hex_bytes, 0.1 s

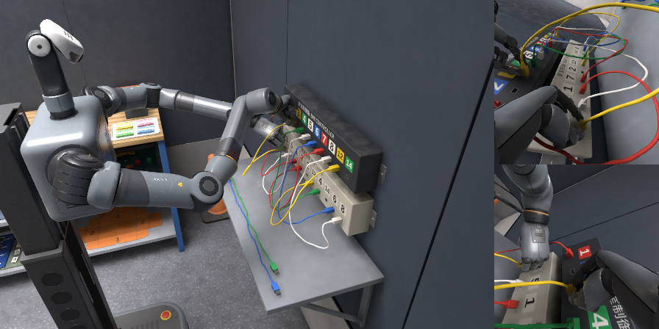R 135 583 1160, 56 81 16, 12 -27 96, 2, tips 14 33 124, 24 57 125, 6 45 63, -14 43 56. L 108 746 1256, 59 79 14, -57 29 77, 2, tips 14 -33 123, 24 -57 124, 6 -45 64, -14 -43 57. Base. Camera 870, -2 55 84, 100 4 0

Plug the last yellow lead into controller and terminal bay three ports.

81A7F17E3800800800FFF7EC7AB81480684C81980080080080080080081C8037E2800800800FFF7EC84E8138077B881A8008008008008008008058007FD
